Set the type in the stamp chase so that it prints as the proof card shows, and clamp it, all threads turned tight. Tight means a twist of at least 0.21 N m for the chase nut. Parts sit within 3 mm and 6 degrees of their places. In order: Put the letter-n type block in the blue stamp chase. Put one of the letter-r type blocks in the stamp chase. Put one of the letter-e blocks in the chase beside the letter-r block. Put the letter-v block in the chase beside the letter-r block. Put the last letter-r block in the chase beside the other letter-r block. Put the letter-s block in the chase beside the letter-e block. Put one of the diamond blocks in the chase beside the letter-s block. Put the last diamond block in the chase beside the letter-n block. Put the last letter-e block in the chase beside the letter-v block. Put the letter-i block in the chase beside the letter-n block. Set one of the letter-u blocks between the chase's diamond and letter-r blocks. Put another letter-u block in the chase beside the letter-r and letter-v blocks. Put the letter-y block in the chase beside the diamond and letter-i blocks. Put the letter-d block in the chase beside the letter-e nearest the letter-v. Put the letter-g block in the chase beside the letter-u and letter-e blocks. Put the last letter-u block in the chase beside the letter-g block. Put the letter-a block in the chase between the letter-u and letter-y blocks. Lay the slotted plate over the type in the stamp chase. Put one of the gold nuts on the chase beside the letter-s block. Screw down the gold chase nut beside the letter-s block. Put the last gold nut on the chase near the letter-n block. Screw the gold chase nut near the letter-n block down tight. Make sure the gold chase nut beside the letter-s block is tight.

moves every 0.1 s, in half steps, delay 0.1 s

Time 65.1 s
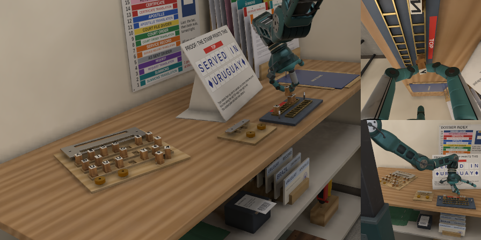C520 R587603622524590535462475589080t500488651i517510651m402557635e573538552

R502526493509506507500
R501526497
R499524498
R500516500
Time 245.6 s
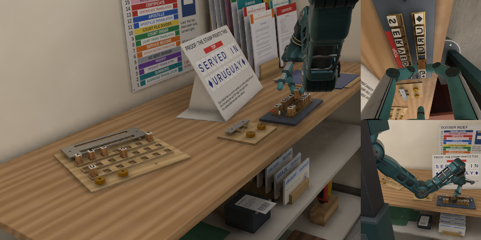C520 R591603609493598480534484407081t500487652i516509650m401557634e590574545

hold
hold
hold
hold
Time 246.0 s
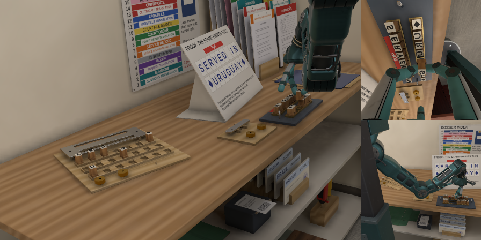C520 R591603609494598481534484407081t500487652i516509650m401557634e590574545

R498500501
hold
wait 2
R500508504495504498500
R498518507491506493500
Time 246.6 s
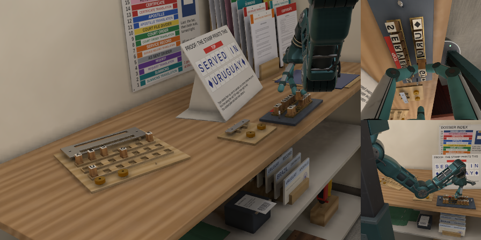C520 R591604609494598481534484407081t500487652i516509650m401557634e590573546

R498524505
R498526501497502497500
R499524498
R500518500
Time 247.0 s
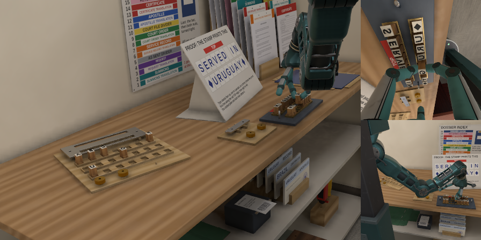C520 R591609610497597477530479407081t500487652i516509650m401557634e589573546

R500512500
R500508500
hold
R497502499
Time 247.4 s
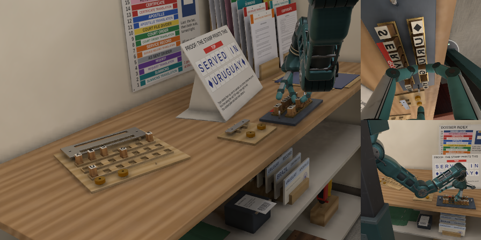C520 R591611610496597477530479407081t500487652i516509650m401557634e589574546

R496500500
R496500500501500502500
R498502501
R502504499498500507500
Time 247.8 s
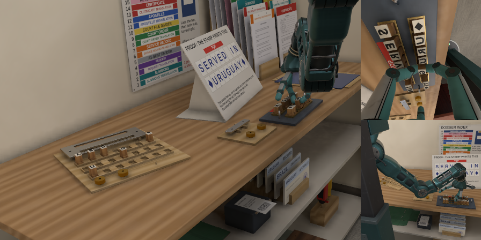C520 R590611610496597477530479407081t500487652i516509650m401557634e589574545

R507506502497500516500
R510506503496500523500
R510506503495500521500
R507504502497500516500
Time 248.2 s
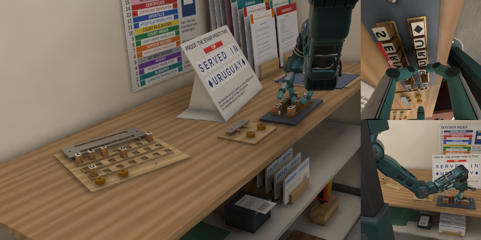C520 R591612610487596475532481407081t500487652i516509650m401557634e592573546

hold
hold
R499500498500500500500
R500500500
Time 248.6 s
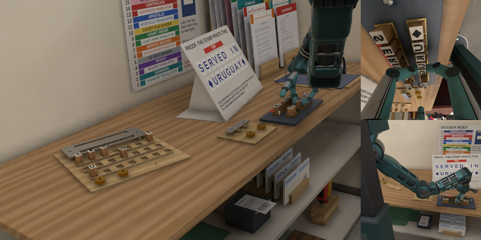C520 R592613610480595474534482408081t500487652i516509650m401557634e594572547

R500500500t500496499i503502499
hold
Rt500496499
Rt500496499i504502500
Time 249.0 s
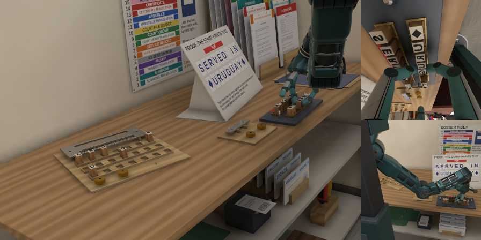C520 R592613610480594474534482408084t500484652i518510649m401557634e594572547

Rt500493501i503502502
Ri500500501
Ri498499501
Ri498499501
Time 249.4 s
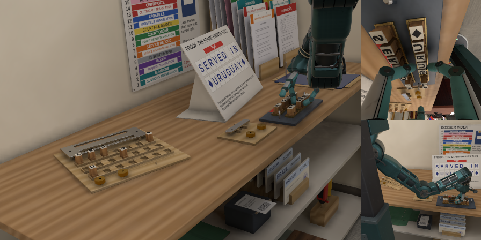C520 R592613610480595474534482408091t500478652i521512651m401557634e594572547

hold
Ri500500501
Ri501500501
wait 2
R500472500
R495442504501496497500
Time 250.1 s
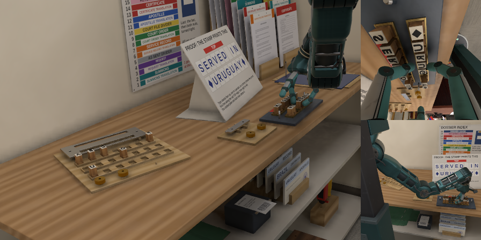C520 R592613610480595474534482408091t500476652i520512652m401557634e594572547

R474426521515474488500
R447428537530452478500
R429428546539440473500
R424428543540438470500
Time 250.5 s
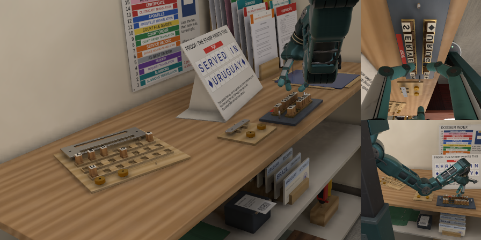C520 R587599614492598482548488413091t500476652i521512652m401557634e590569550

R419424541542438469500
R414420538543440471500
R409418532543440471500
R407418526541442472500
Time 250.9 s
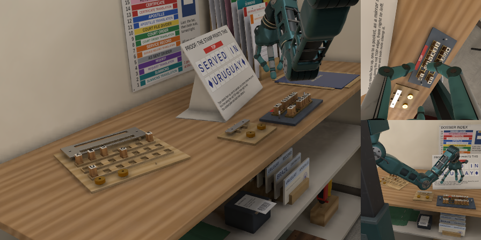C520 R571584625515598514580496440091t500476652i521512652m401557634e578567554

R403418519541444472500
R402418511541444472500
R401420503541446472500
R401422498539448473500
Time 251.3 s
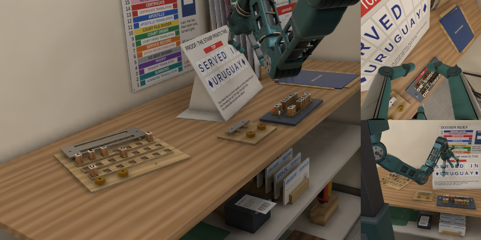C520 R551566630522584549596489476091t500476652i521512652m401557634e566564554

R398424491538448471500
R396428485539446468500
R392434479539446466500
R392442474538446464500
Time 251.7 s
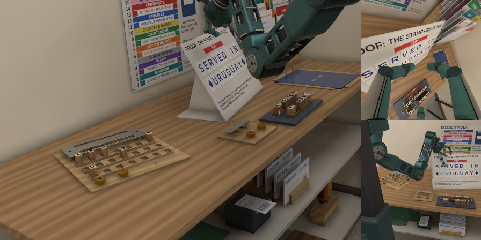C520 R527548630512559580593466511091t500476652i521512652m401557634e551562551

R390452468537444461500
R389464465536444459500
R389480460533444456500
R391498460529444453500
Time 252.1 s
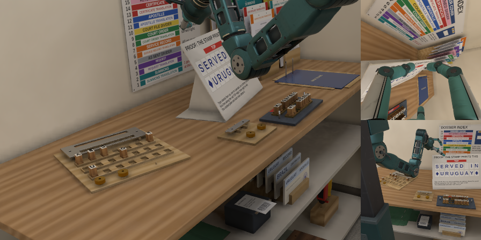C520 R503538624490536593570436532091t500476652i521512652m401557634e540561546

R395518458526444450500
R398534457524444449500
R404552455518444446500
R409562451516444447500
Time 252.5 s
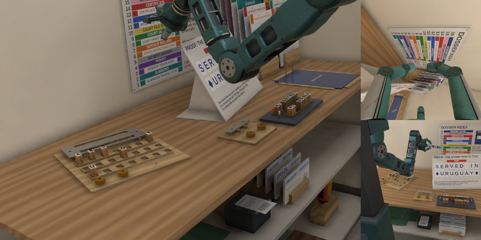C520 R483541617467528590532413538091t500476652i521512652m401557634e535561541

R414572447515444448500
R419578443513444448500
R427580435512442451500
R432580432510442453500
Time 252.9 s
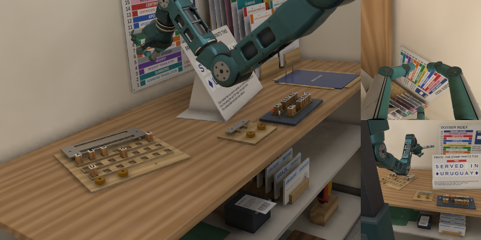C520 R464556606446537576482407532091t500476652i521512652m401557634e529561535

R439580427509442456500
R442578419509440456500
R448576413510440458500
R451572407509438460500
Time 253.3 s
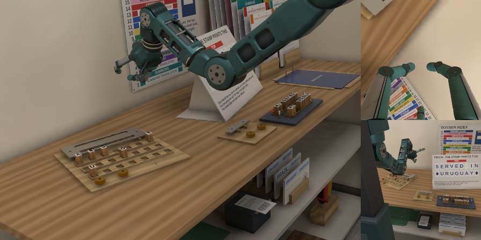C520 R450573590433553552443418510091t500476652i521512652m401557634e525562529

R455566402509436462500
R460560398511434462500
R466554393512432464500
R470548390513430465500
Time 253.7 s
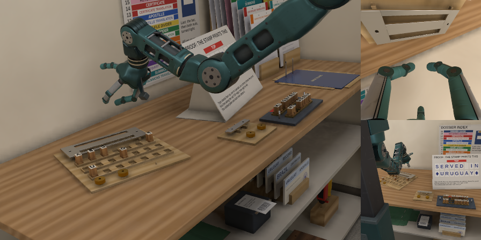C520 R439588569433570525426438474091t500476652i521512652m401557634e520561522

R473542386513430467500
R476538385514428469500
R483532387515428471500
R488528389517428470500
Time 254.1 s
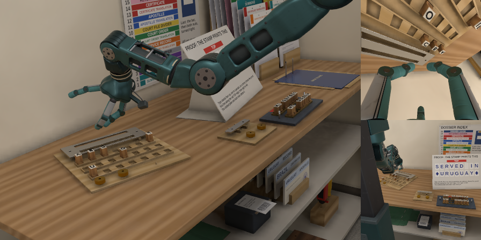C520 R433597545446584500438460433091t500476652i521512652m401557634e514559513

R493522390519428471500
R497518394520428473500
R501516406517436477500
R503514422516446479500
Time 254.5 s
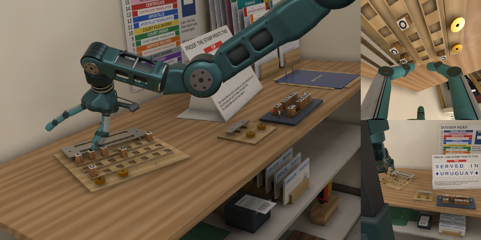C520 R432603522468594488475480405091t500476652i521512652m401557634e510557502

R504512441513456484500
R504510458510468488500
R502506478506482493500
hold
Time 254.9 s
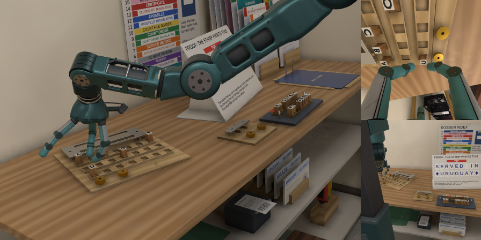C520 R433606509485598490505490401091t500476652i521512652m401557634e508555494

hold
hold
R500508500
R502518499
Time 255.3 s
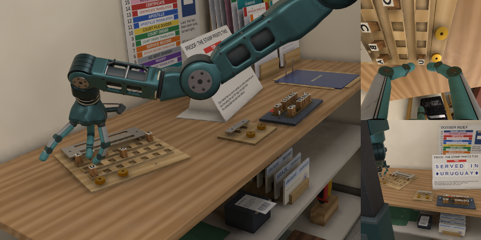C520 R433606508486599490508492401091t500476652i521512652m401557634e508555493

R502526499
R500530500
R500526500
R500520500
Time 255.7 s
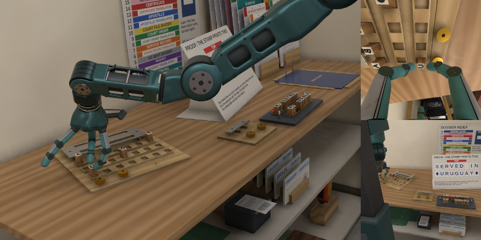C520 R433611508486599490508491401091t500476652i521512652m401557634e508556493

R500512500
R500506500
hold
hold
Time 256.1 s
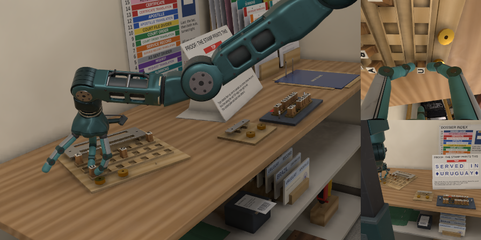C520 R433614508486599490508491401091t500476652i521512652m401557634e509556493

Rt500504501i497498500
Rt500507499i493496497
Rt500508498i493496497
Rt500509497i493496497
Rt500508498i493496497
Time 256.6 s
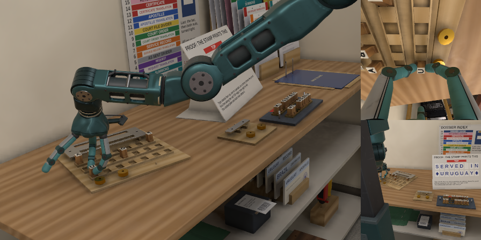C520 R433614508486599490508491401083t500482652i515509650m401557634e509556493

hold
Rt500505499i493496496
hold
hold
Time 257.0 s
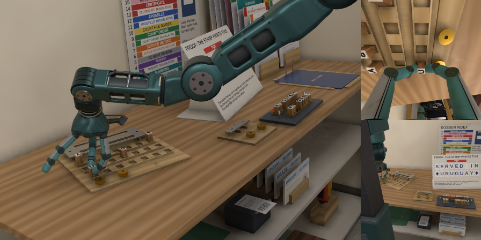C520 R433614508486599490508491401081t500485652i515509650m401557634e509556493

R500472500
R500444500498504501500
R492438501495526504500
R484448504490550508500
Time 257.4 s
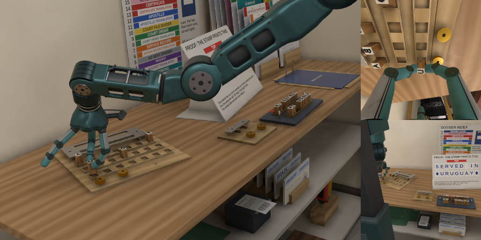C520 R433607508485598490505491401081t500484652i514508650m401557634e507554493

R477456507488568513500
R476462509485574516500
R473462512481574518500
R472460517480572520500
